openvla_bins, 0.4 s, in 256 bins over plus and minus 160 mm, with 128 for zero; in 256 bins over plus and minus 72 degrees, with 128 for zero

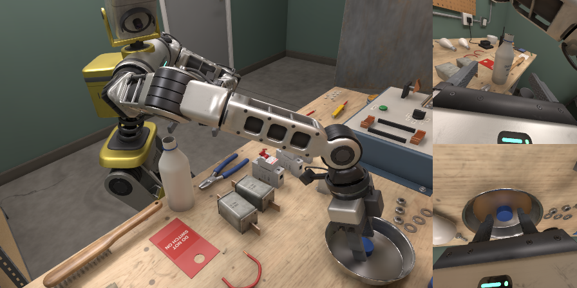R 276 184 549, 37 87 34, 56 -50 66, 52. L -61 -38 751, -26 63 -73, -96 -8 28, 110. Camera 516, -9 -83 -56

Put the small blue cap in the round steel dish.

120 104 116 128 128 128 121 128 128 128 128 128 128 255
